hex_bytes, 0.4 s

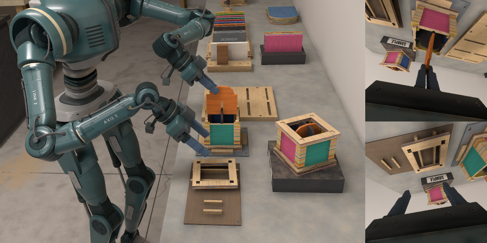R 21 628 938, 69 73 -3, 4 0 100, 82. L 66 577 1160, 70 71 -7, 10 0 99, 5. Base. Camera 758, -3 51 86, 100 6 0

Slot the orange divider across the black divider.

8008008008008008004138577FD85B800800800FF6800800800
